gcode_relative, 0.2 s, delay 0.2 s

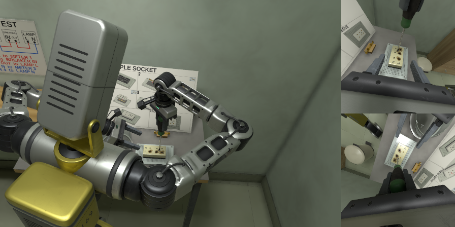R 399 -100 195, 1 0 -100, 53 85 1, 29. L 366 -11 99, 30 -83 -47, -94 -34 0, 70. Base. Camera -283 -329 925, 71 21 -68, 35 -93 8

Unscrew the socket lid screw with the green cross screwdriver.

T1 G91 G1 X-0.7 Y0.5 Z0.1 A0.1 B0.1 C25.4 S0.0
